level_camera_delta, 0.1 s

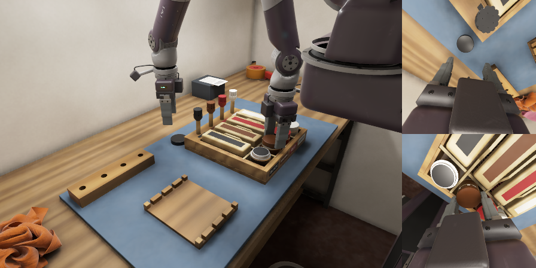R 201 391 643, -1 100 0, -25 0 97, 54. L -104 358 739, 0 100 0, -5 0 -100, 71. Base. Camera 1276, -1 50 87, 100 2 0

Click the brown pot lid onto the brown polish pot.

R500506500500500500490 L500500500 B500500500
